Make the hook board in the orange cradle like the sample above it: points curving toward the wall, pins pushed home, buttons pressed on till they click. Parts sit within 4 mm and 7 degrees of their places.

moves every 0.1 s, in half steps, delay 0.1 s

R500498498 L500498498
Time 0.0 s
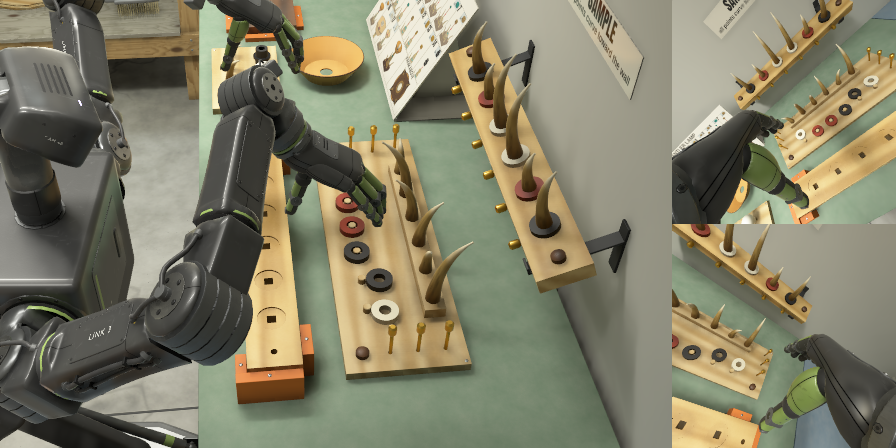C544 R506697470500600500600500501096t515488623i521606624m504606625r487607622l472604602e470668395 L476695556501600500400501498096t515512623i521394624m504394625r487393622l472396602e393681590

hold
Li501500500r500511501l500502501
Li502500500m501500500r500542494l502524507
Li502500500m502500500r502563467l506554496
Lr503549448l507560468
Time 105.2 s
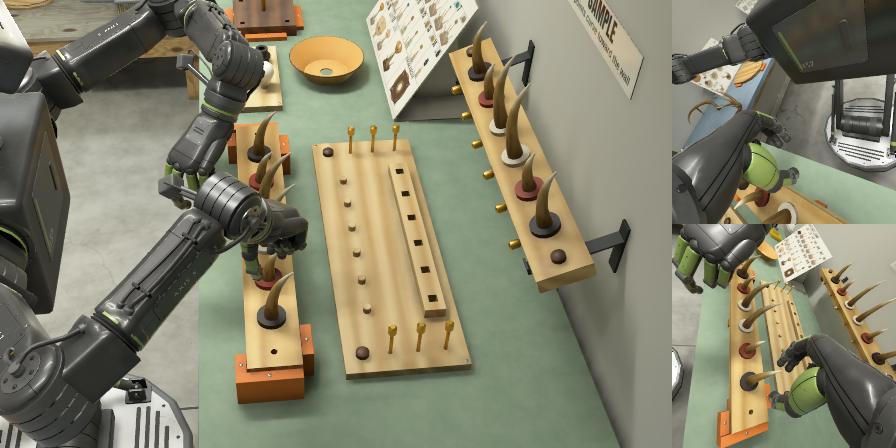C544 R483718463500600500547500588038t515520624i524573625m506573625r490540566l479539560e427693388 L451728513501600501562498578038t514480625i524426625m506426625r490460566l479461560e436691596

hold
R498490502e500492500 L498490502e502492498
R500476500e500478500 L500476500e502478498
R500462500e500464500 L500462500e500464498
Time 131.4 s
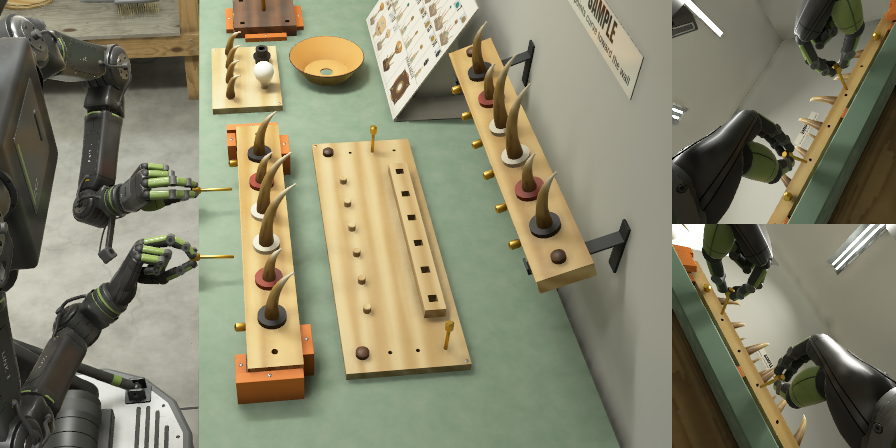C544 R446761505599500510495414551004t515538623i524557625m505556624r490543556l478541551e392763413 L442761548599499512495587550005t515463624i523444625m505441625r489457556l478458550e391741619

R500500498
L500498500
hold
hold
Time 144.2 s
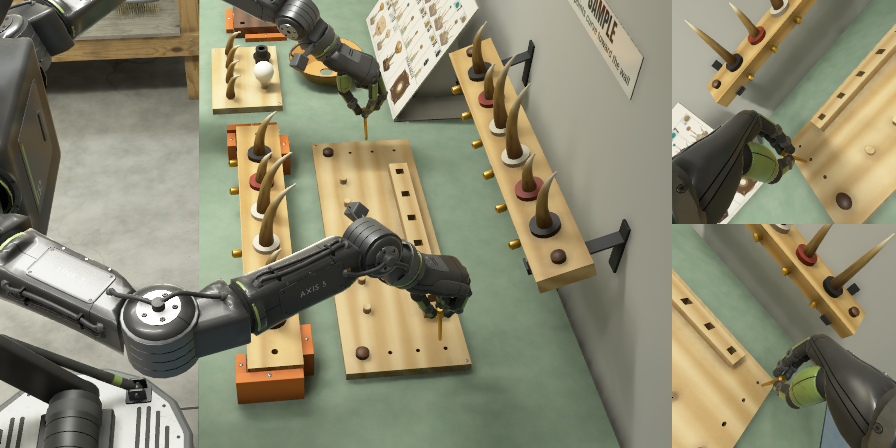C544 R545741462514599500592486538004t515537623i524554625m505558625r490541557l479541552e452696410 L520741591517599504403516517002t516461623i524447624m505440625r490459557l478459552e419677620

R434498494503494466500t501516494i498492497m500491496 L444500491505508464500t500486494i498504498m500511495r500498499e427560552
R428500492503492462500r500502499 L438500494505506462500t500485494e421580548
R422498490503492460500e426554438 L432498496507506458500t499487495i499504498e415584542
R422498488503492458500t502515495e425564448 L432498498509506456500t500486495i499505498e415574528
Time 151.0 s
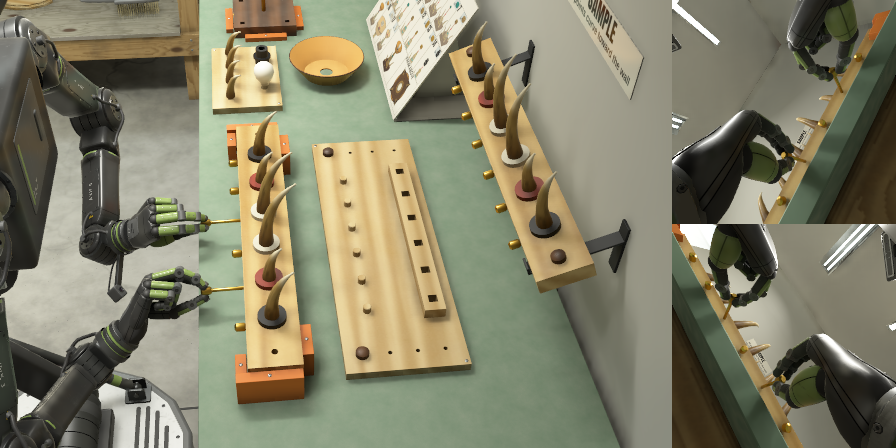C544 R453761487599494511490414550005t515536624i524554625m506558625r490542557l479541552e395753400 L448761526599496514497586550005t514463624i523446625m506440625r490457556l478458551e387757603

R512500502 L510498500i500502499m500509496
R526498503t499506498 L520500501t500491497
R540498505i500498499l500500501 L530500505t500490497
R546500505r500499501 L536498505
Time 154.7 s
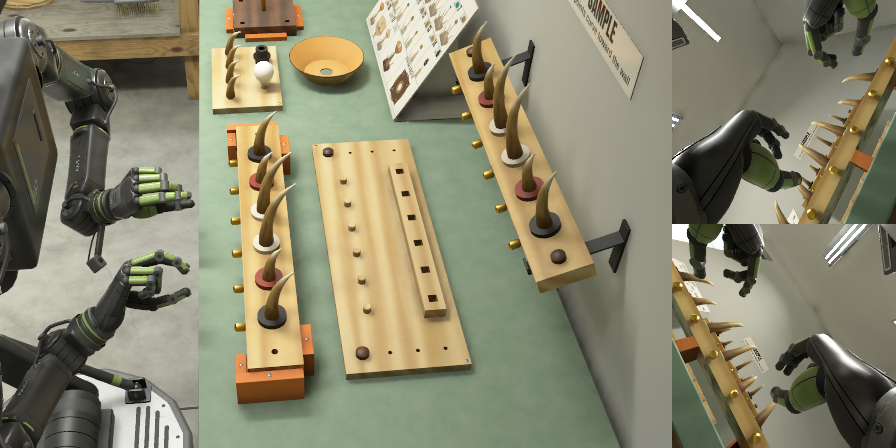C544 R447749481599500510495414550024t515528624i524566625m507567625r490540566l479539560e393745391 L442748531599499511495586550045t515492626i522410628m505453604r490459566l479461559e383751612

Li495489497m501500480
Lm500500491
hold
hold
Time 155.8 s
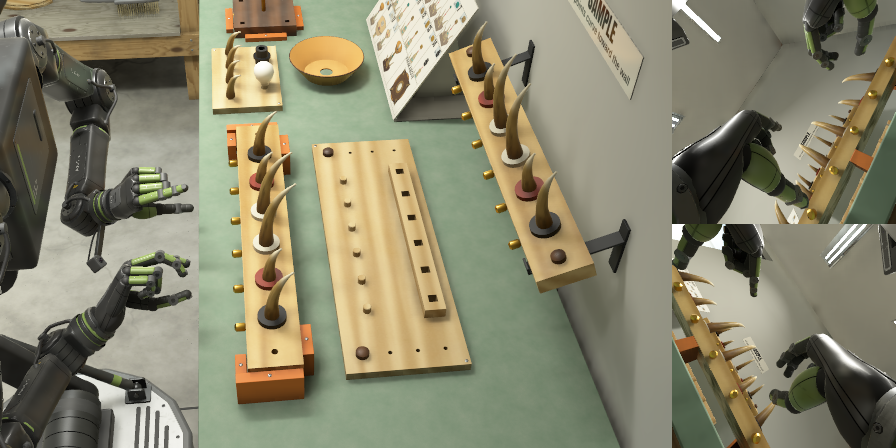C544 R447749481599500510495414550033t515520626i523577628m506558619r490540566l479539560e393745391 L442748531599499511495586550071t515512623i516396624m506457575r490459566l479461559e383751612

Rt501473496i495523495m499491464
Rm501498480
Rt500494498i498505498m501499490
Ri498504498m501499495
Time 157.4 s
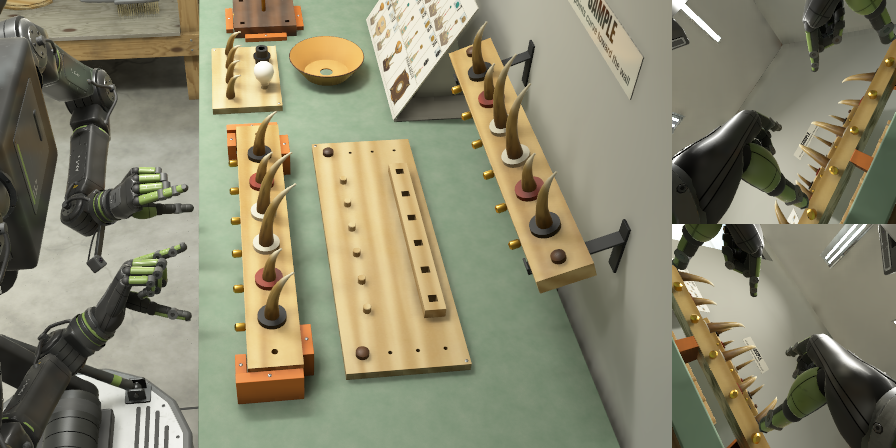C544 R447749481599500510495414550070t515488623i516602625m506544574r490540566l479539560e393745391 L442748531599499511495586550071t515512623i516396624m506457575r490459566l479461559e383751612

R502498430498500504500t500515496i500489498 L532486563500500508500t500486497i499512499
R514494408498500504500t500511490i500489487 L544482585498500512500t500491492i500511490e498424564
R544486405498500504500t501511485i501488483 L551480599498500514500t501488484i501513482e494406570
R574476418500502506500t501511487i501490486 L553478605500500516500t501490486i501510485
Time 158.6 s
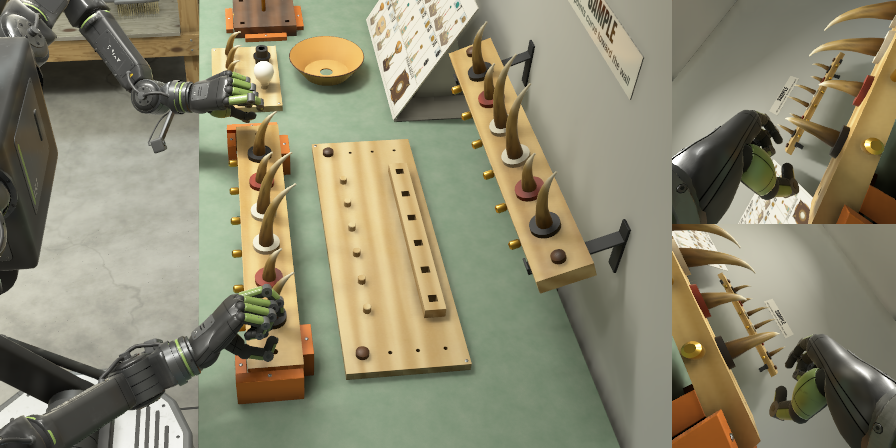C544 R491742452592538509526422557017t517524606i517568607m506543574r490540566l479539559e402712375 L475741587591541510460577550019t517477606i517430607m506457574r490460566l478461560e371702638

R536510509493496540500e528486505 L542512515499502538500m500500501
R532510509493496536500i500501500 L536512507499504536500t500503501r500500501l500500501
R526508509495496530500 L528510499499504530500
R520508509497496528500 L524508497497502526500
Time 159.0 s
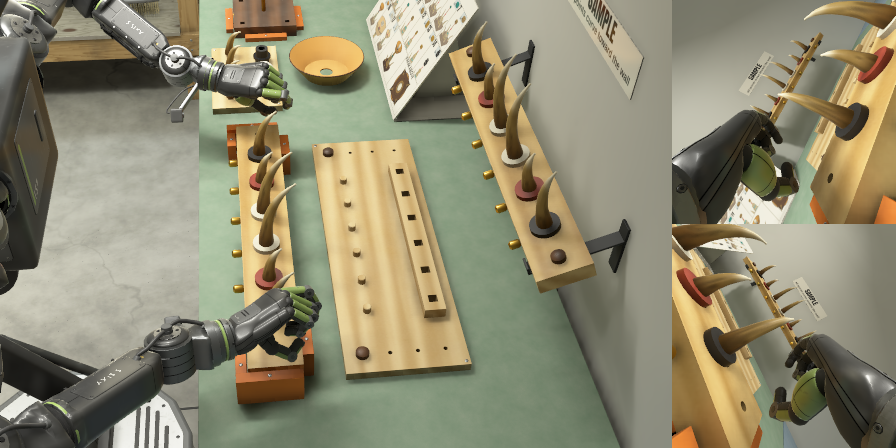C544 R500746453576564507547437562019t517523607i517570608m506544575r490540566l478539560e407709376 L484744592574566509439562550018t517476606i517430607m506456575r490460566l479461560e373701638

R520510505497496528500 L524510497497502526500
R520508505497496526500 L524510497499504526500
R522510507495498526500 L524512495499504526500
R524512507495498528500 L526512495499502528500e556462495
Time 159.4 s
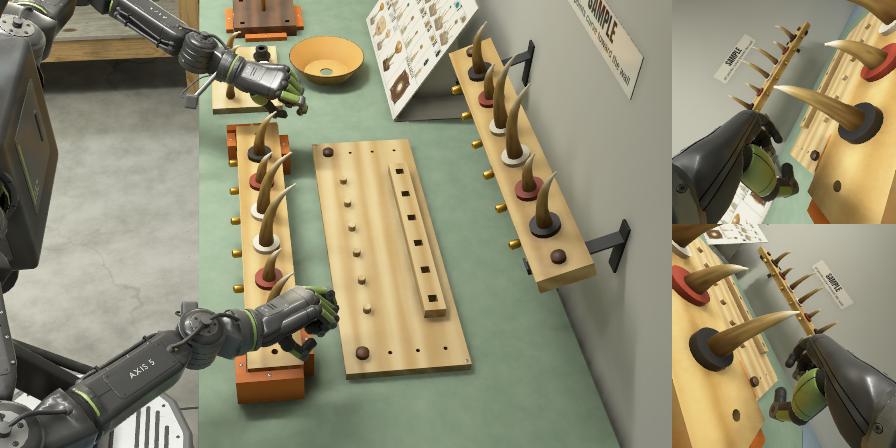C544 R505748455562578508557449565019t517523607i517570608m506544575r490540566l478539560e414706378 L490747591560580506430549551019t517477606i517429607m506457575r490460566l479461560e381700637

R524512507497496530500 L528514495497504530500
R524512505497496530500 L528512495497504530500
R522512505495496530500 L526514495499504530500
R520510505497496528500 L524512497499502528500
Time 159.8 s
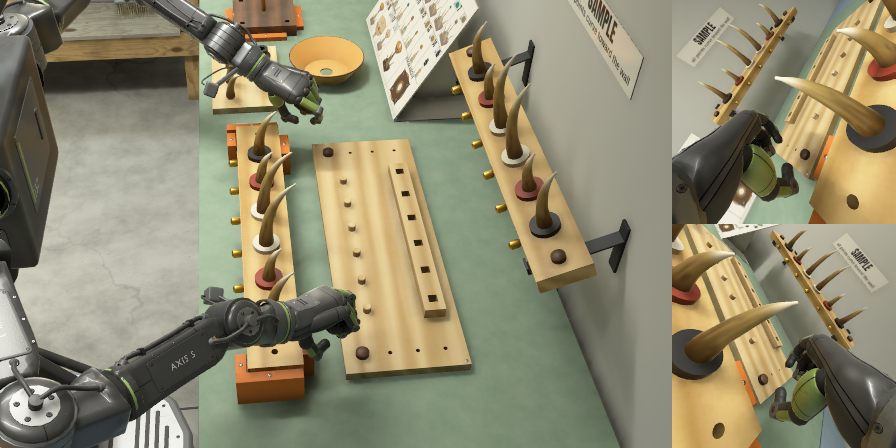C544 R510752456543590506565465568019t517523607i517570608m506544575r490540566l478539560e424700382 L495751590541591503422534552019t517477606i517429607m506457575r490460566l479461560e394690635

R520512505497498526500 L522512501499500524500
R520514505497498524500e537498527 L522514499499502522500
R518514506499496524500e537506529 L522516497497504522500
R518516506499496524500e535516531 L520518495497504524500
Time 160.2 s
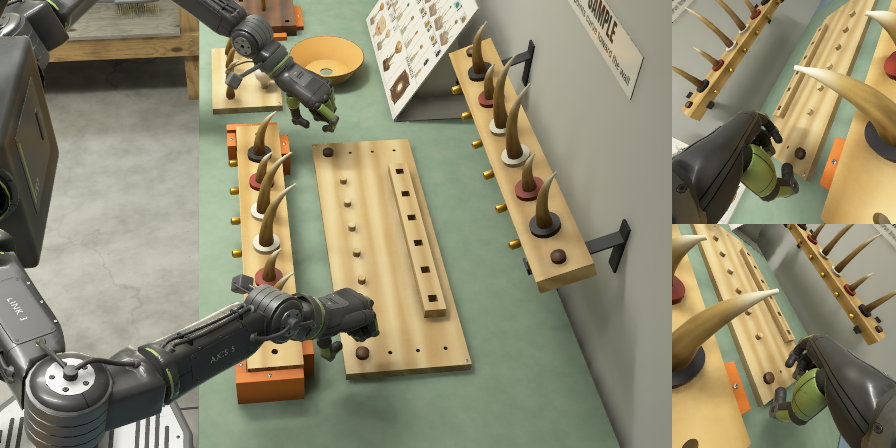C544 R515755457524597504569480570019t517523607i517570608m506544575r490540566l478539560e433697388 L501755590523597502418519553019t517477606i517429607m506457575r490460566l479461560e406682629

R518518508497498522500 L518520494497502522500
R516526508499498520500 L518524494496502518500
R512526504498498514500 L512526498498502512500
R504512502 L504512498
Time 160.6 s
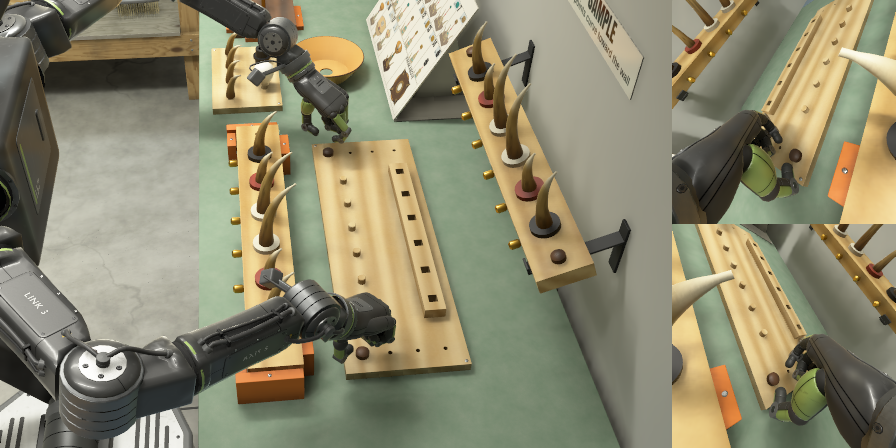C544 R518761459507600503569493572019t517523607i517570608m506544575r490540566l478539560e440700395 L505760589507600499417506555019t517477606i517429607m506457575r490460566l479461560e415687625

R498500500500500502500 L498500498500500500500
L496496500
hold
R498504500 L498504500
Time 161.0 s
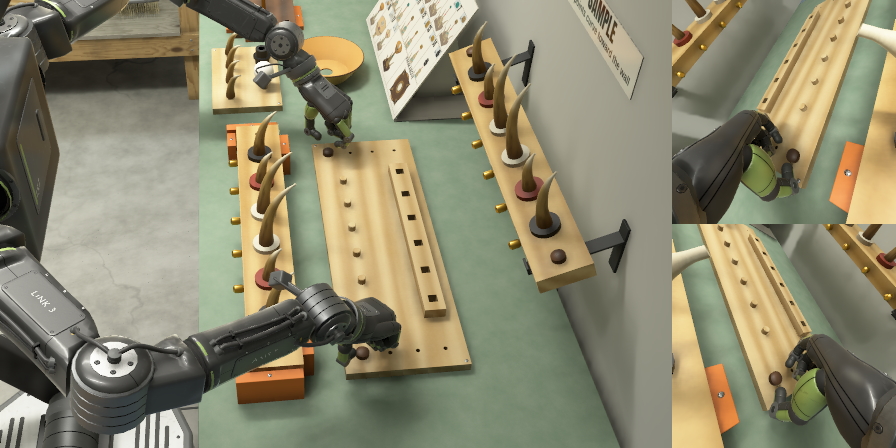C544 R519762459503600503569495572019t517523607i517570608m506544575r490540566l478539560e441701396 L505762589505600498417505556019t517477606i517429607m506457575r490460566l479461560e416688624

R498514500 L496516500
R498522500 L494522500
R496526500502500498500 L496524500
R496520500 L498520500
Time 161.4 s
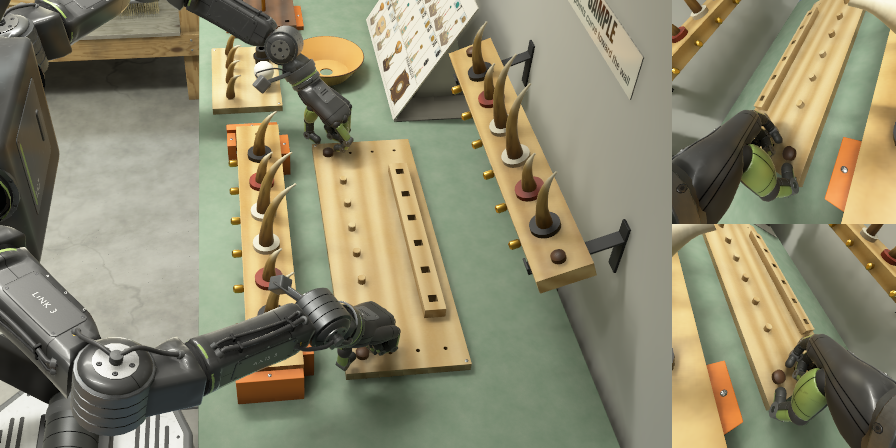C544 R519766459503600503569496572019t517523607i517570608m506544575r490540566l478539560e442702397 L505765589505600498417505556019t517477606i517429607m506457575r490460566l479461560e417690624

R498508500
L498500500
hold
hold
hold
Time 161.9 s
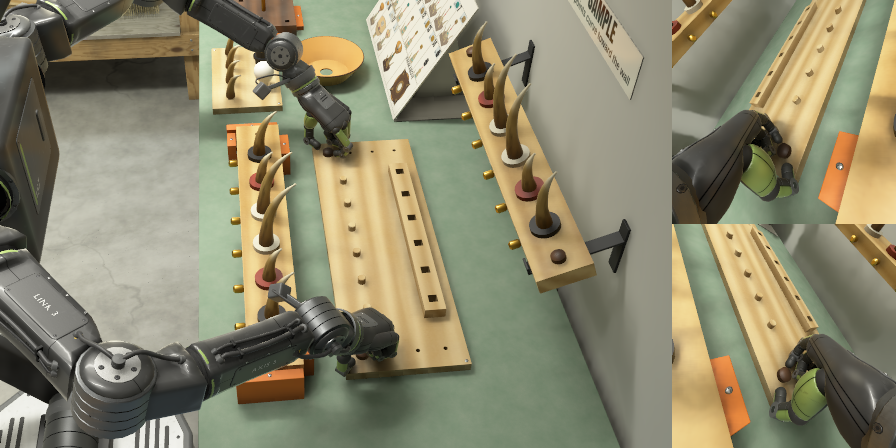C544 R519768459504600504569494572019t517523607i517570608m506544575r490540566l478539560e441704397 L505768589505600498417505555019t517477606i517429607m506457575r490460566l479461560e417691624

hold
R496496500 L496496498
hold
L496496498
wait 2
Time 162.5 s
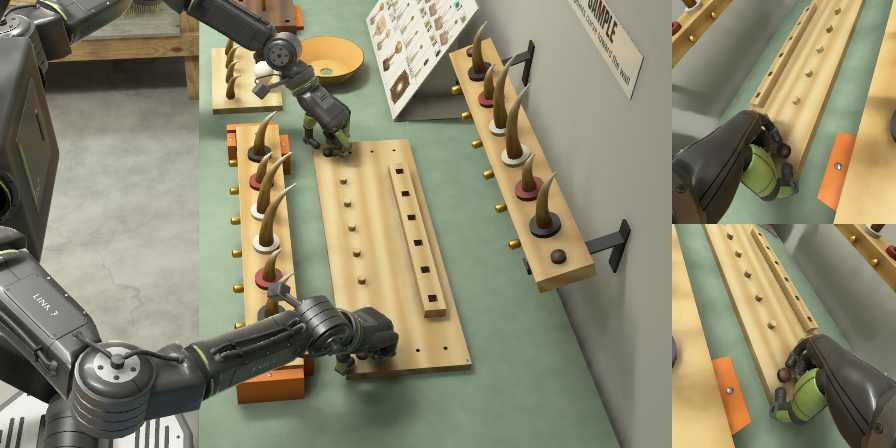C544 R519768459504600504569494572019t517523607i517570608m506544575r490540566l478539560e441703397 L505768589505600498417505556019t517477606i517429607m506457575r490460566l479461560e417691624

Rt501505500i501495500 Lt501496500i501504500
Lt501495500i501505500
Ri500495500 Li500505500
Rt500502500i499500500 Li499500500
Lt500499500
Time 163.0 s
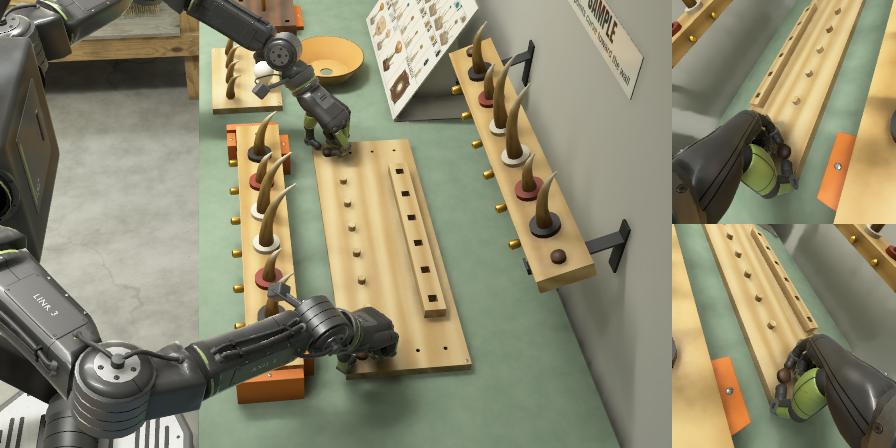C544 R519768459504600504569494572012t517528607i518566608m506544575r490540566l478539560e441703397 L505768589505600498417505555013t517473606i518433608m506457575r490460566l479461560e417691624

Rt500502500i500501500 Lt500498500i500499500
Rt500503500 Lt500497500
R498498498t500503500 Lt500497500
Rt500503500 Lt500497500
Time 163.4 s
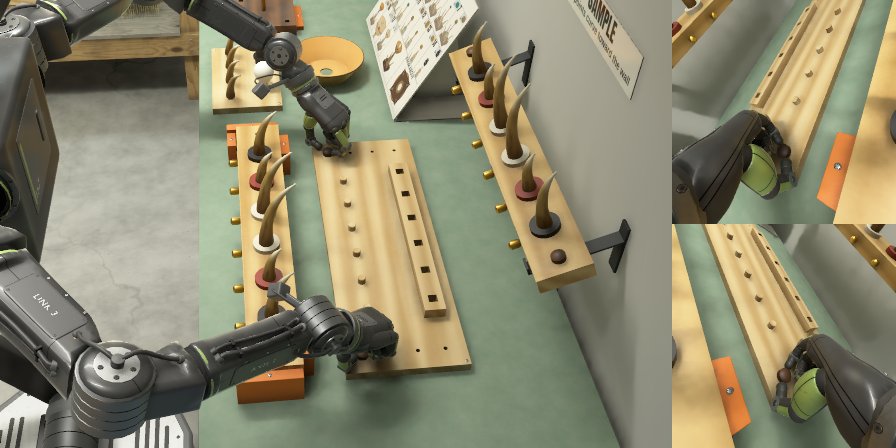C544 R519768459504600504569494572010t517530607i517568608m506544575r490540566l478539560e441703397 L505768589505600498417505556010t518470606i517432608m506457575r490460566l479461560e417691624

hold
hold
Rt500501500 Lt500499500
Rt500498499i500498499m500500499r500500499l500500499 Lt500502500
Rt501500498i501495498m500500497r500500497l501500497 Lt500501499i500503499m500500499r500500499l500500499
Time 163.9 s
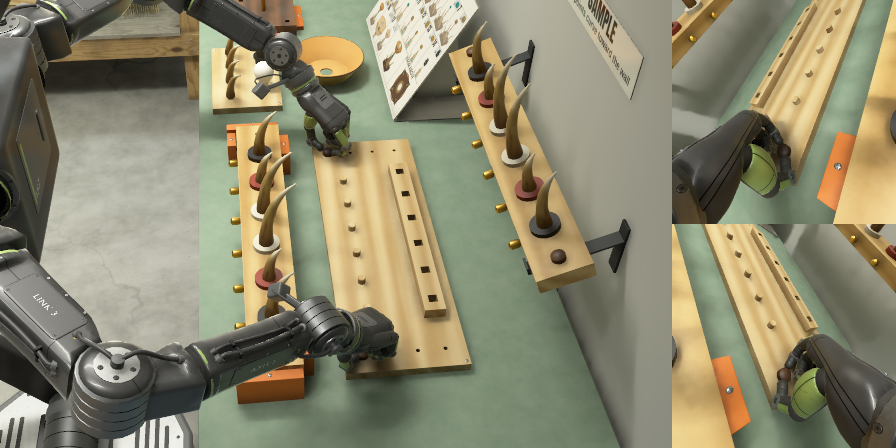C544 R519768459504600504569494572008t517533607i517568608m506544575r490540566l478539560e441703397 L505768589505600498417505555008t518467606i517432608m506457575r490460566l479461560e417691624

R498500500t501501498 L498500500t500499498i500505498m500500497r500500497l500500497
Rt500502499i501495499m500500497r500500497l501501497 Li501505498l501500497
Rm500500497r500500497l501500497 Lt501498499m500500497r500500497
R498496500m500500497r500500497l500500498 L498496500t500498500m500500497r500500497l501499498
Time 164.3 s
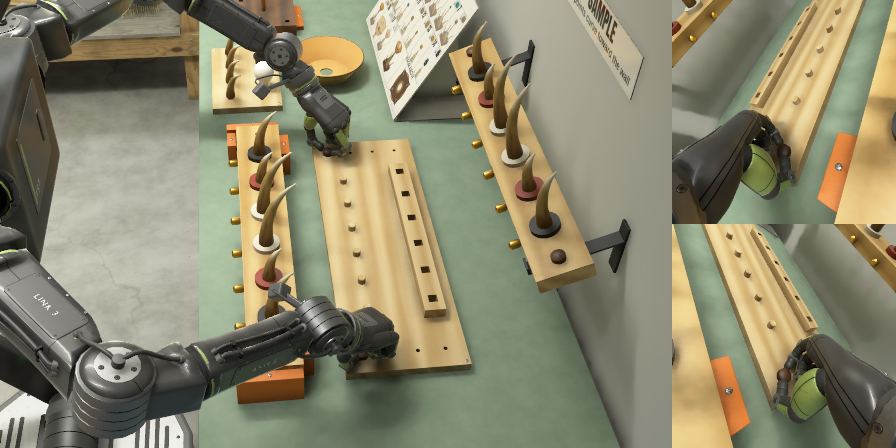C544 R519768459504600504569494572007t518533605i518566607m506544571r490540563l479540556e441704397 L505768589505600498417505555007t518467605i518434607m506457572r490460563l479461557e417691624

Rm500500497r500500497l500500498 Lm500500497r500500497l500500498
Rt500503499i500495498m500500497r500500497l500500498 Li500504499m500500497r500500497l500500498
Rm500500497l500501498 Lt500498499m500500497r500500497l500500498
Rm500500497r500501498l500501498 Lm500500497l500499498
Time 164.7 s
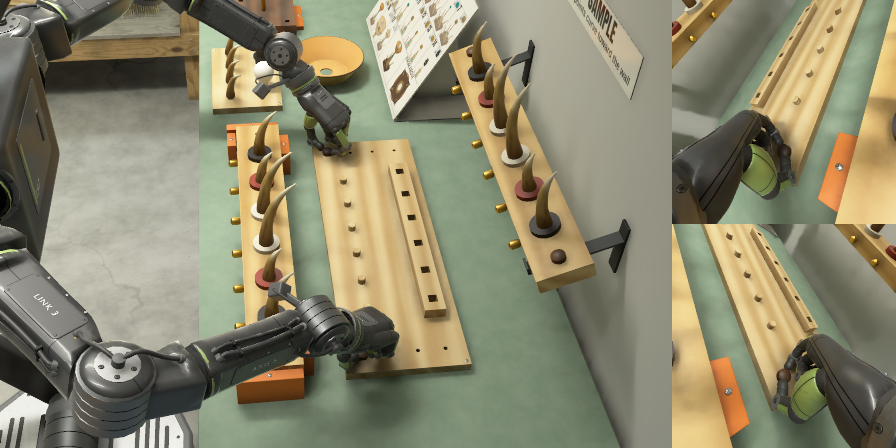C544 R519768459504600504569494572007t518533606i517565607m506544567r491540559l479540554e441703397 L505768589505600498417505555007t518467606i518434607m506456568r490460560l479460554e417691624

R498492498m500500497l500501498 L496492500t500497499m500500497r500499498l500499498
R496478498m500501498r499501498 L496478500m500500497l500499498
R490460498500504500500m500501498r499501499l500501499 L490460498m500499498r500499498
R478444495500508500500 L478444499m500499498l500499499
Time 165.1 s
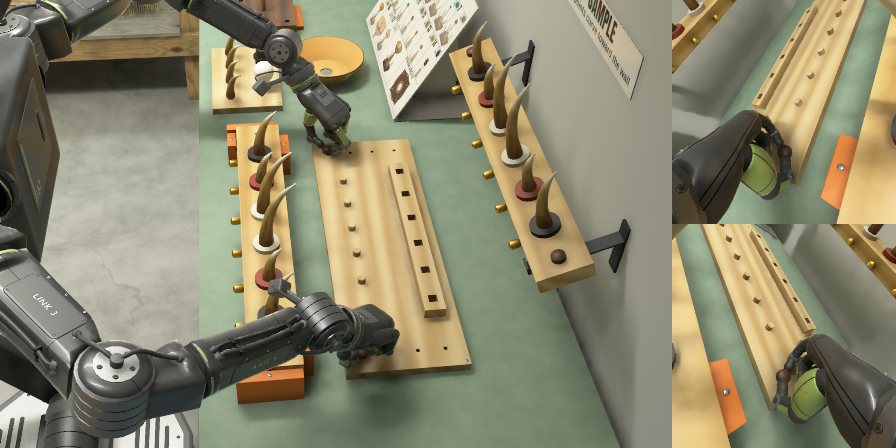C544 R519765459504600504569495572007t518532606i518565607m506544563r490541557l478541551e441703396 L504765589505600498417505555007t518467606i518435607m506456564r490459557l478459552e416690624

R456440489500516500500r500502499 L456442499m500499499r499499499
R432448486500528500500 L430448500
R413460480500536500500 L412458498r499498499
R403468478500540500500 L404468498
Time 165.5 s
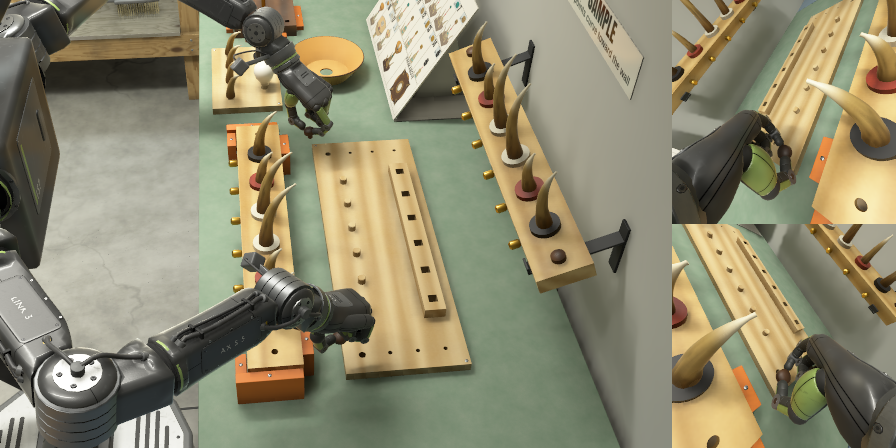C544 R507754456505600503580494560008t518532606i518565607m506545563r490543556l478542551e434697389 L493754589505600498417505555007t517467606i518435607m506455563r490458556l478458551e407684629

R405476478500540502500 L406476500
R411486480500538502500 L410486500
R432498486500532502500 L430498500
R458510491500520502500 L456510499e462522509
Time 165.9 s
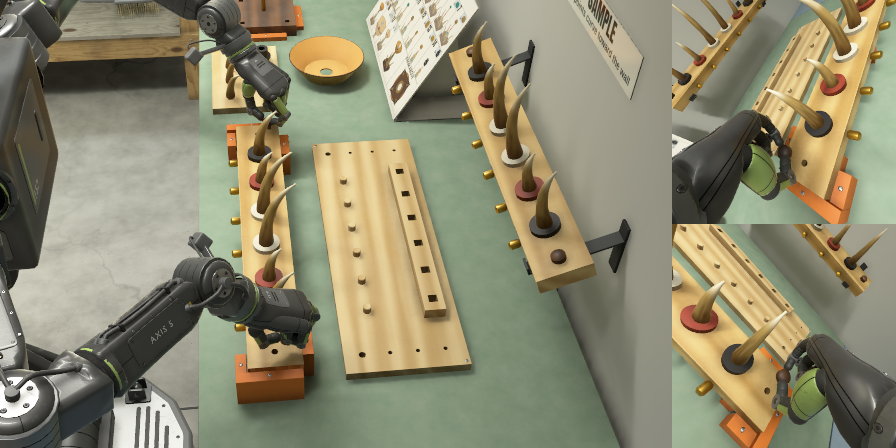C544 R488750452506600502594494535007t518532606i518565607m506545562r490543556l478542551e420695380 L473750589505600498417506555007t517467606i518435607m506455563r490457556l478458551e388685636

R480516497500508502500 L480514499e482516504
R494510498
hold
hold
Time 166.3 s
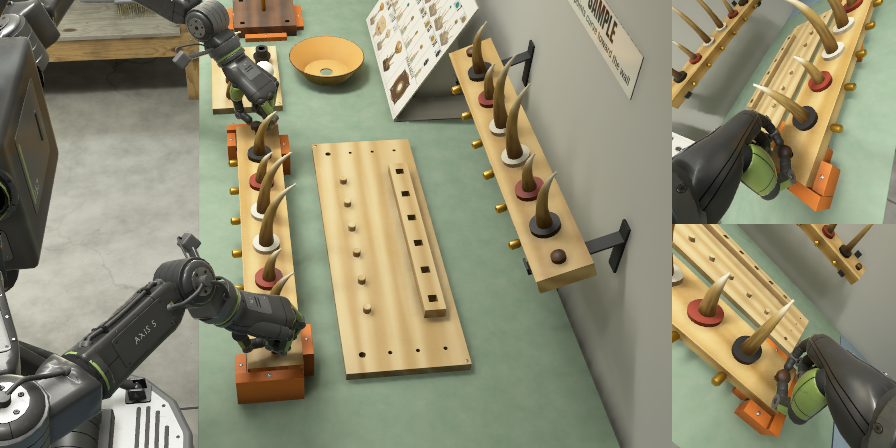C544 R484752451505600502596495529007t518532606i518565607m506545562r490543556l478542551e418696378 L469752589505600498417505555007t517467606i518435607m506455563r490457556l478458551e382689637

hold
R500498500496500506500 L498498500504500506500
R502500500494502512500 L500498498508500512500
R504500502492500516500e530488515 L502496498512500514500
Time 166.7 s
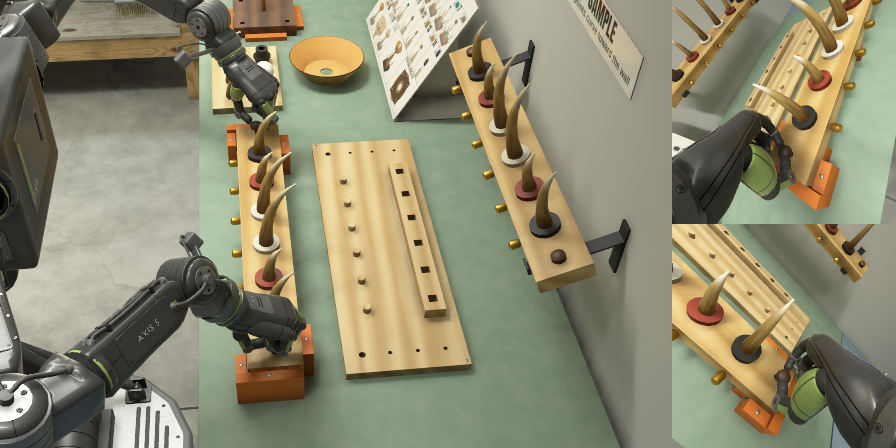C544 R484752451502600500596498528007t518532606i518565607m506545562r490543556l478542551e419696379 L469752589502600500417501555007t517467606i518435607m506455563r490457556l478458551e383688637

R506500500490500516500 L502498498514500516500
R502502500490500514500 L502500498510500514500
R498506500494500508500 L500504498506500510500
R498508500498500504500 L498508498504500504500
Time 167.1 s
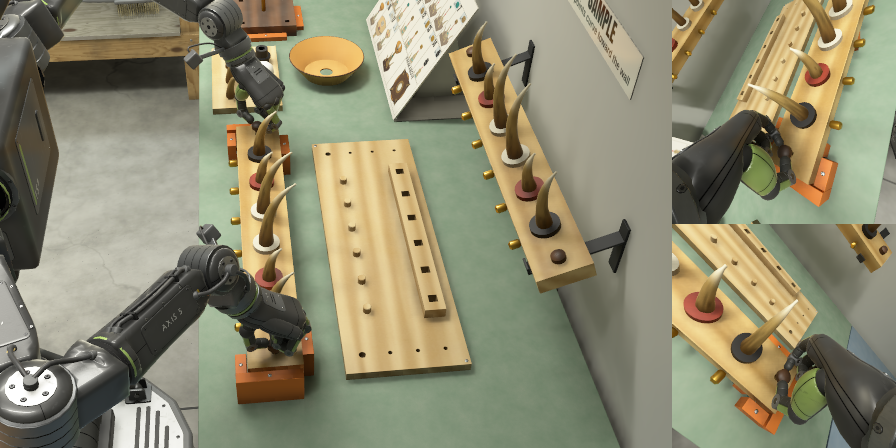C544 R485753451491599494595511528007t518532606i518565607m506545562r490543556l478542551e425694382 L470752589491599509417488555007t517467606i518435607m506455563r490457556l478458551e390685636

R498510500 L496510498
R498512500 L498510500
R498512498 L498510500
hold
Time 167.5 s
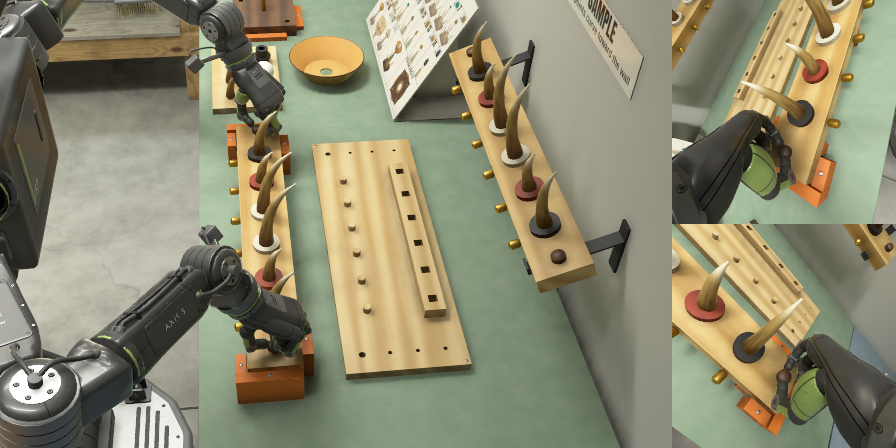C544 R485754452490599494595512528008t518531605i518564607m506545562r490543556l478542551e426694383 L470754589491599510417487555007t517467606i518435607m506455563r490457556l478458551e392685635

R500510496
hold
Lt501496498i501504500
R500508494
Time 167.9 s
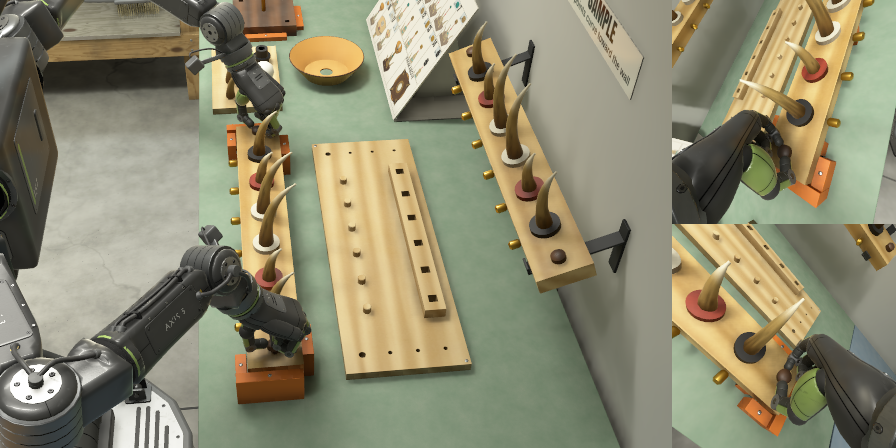C544 R485755452490599494595512528008t518531605i518564607m506545562r490543556l478542551e426694383 L470755589491599510417487555007t517467606i518434607m506455563r490457556l478458551e392685635

R500502494
R500496494
R500492496
R498488498
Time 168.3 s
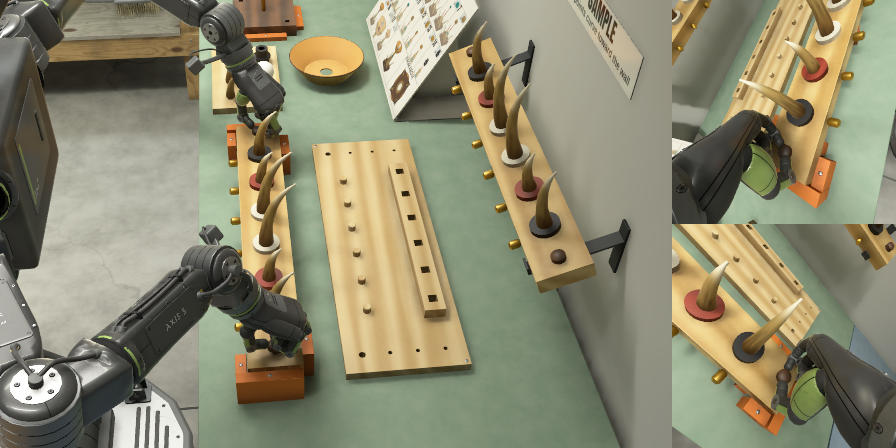C544 R485754451489599493595512528008t518532606i518564607m506545562r490543556l478542551e426694383 L470755589490599510417487555007t518467606i518435608m506455563r490457556l478458551e392685635

hold
hold
hold
R498498500504500500500
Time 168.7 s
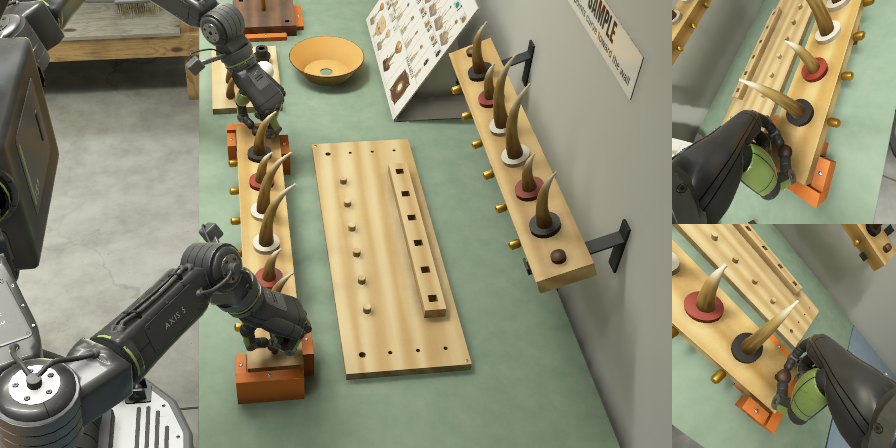C544 R485753451489599493595512528008t518532606i518565607m506545562r490543556l478542551e425694383 L470755589490599510417487555007t518467606i518435608m506455563r490457556l478458551e392685635

R498496500510500502500
R498496498514500506500
R498496498516500506500
R500496498516500506500
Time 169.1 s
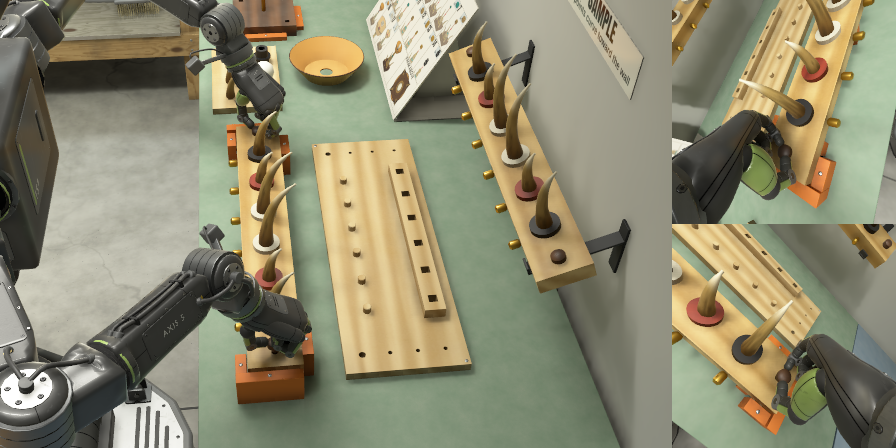C544 R485753451487599501595512529008t518532606i518565607m506545562r490543556l478542551e424694381 L470755589490599510417487555007t518467606i518435608m506455563r490457556l478458551e392685635

R498498500512500504500
Rt501505498i501497499
R498500500502500500500
R498502500
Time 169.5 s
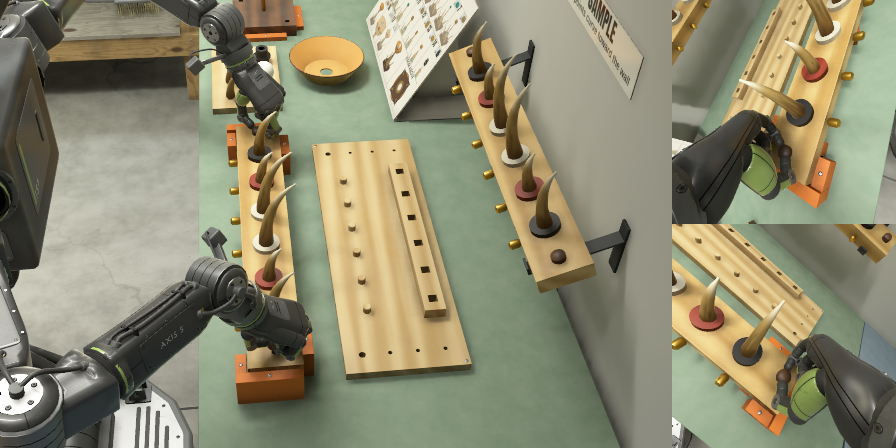C544 R485753452485599508595512530008t518532606i518565607m506545562r490543556l478542551e421695380 L470755589490599510417487555007t518467606i518435608m506455563r490457556l478458551e392685635

R498506498
R498508500
R498510500
R498508500
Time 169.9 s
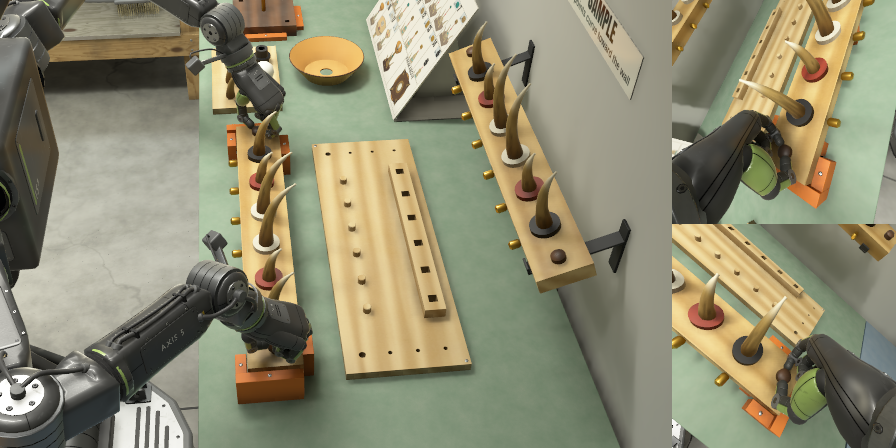C544 R485754452485598508595512530008t518532606i518565607m506545562r490543556l478542551e421695380 L470755589490599510417487555007t518467606i518435608m506455563r490457556l478458551e392685635

R498508500
hold
R498500500
hold
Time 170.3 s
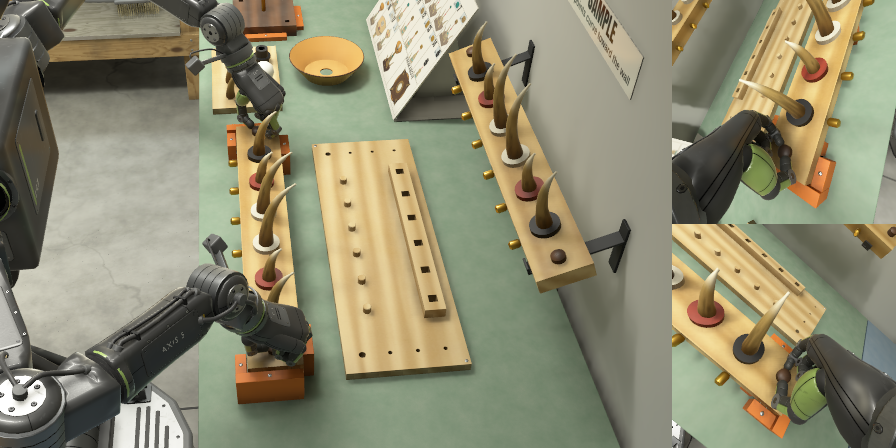C544 R485756452485598508595512530008t518532606i518565608m506545562r490543556l478542551e421695380 L470755589490599510417487555007t518467606i518435608m506455563r490457556l478458551e392685635

R498498500
Rt500503499i500497499 Lt500497499i500503499
Rt500501500i500499500 Lt500499500i500501500
Rt500499500i500501500 Lt500501500i500499500
